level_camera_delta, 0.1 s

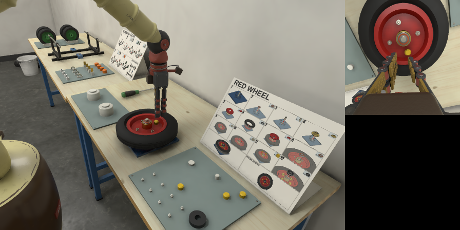R -44 492 853, 0 100 0, -33 0 94, 28. Base. Camera 612, 1 52 86, 100 -3 0

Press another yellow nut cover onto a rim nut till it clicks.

R528500468500514500500 B500500500
